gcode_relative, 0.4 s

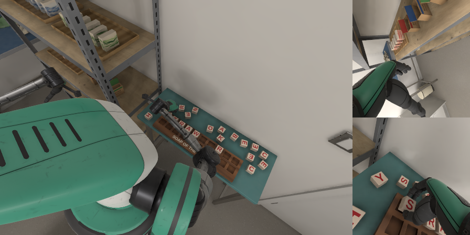R 477 8 61, 0 1 -100, 96 -28 -1, 31, tips 15 21 124, 24 67 126, 6 68 125, -10 42 56, -22 42 51. L 266 546 220, -43 57 -70, -90 -35 27, 96, tips 15 12 123, 21 -106 124, 4 -106 125, -13 -107 122, -28 -104 102. Base. Camera -17 -187 879, 50 14 -85, 35 -94 5

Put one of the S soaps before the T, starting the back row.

T1 G91 G1 X0.1 Y-1.1 Z-3.6 A-0.1 B0.0 C0.1 S16.6
